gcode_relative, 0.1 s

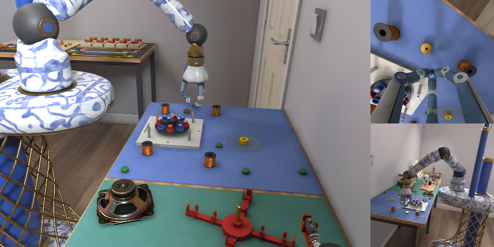R 472 259 59, 1 0 -100, 100 -2 1, 12, tips 0 -15 146, 12 7 146, -12 7 146. Base. Camera 547 -768 471, -10 90 -44, 99 11 1

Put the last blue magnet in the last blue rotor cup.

G91 G1 X-10.9 Y-18.6 Z9.6 A0.0 B0.1 C0.7 S0.0
M100 (thumb) 0.0 0.9 -0.9
M100 (index) -0.9 -0.5 -0.9
M100 (middle) 1.0 -0.9 -1.0
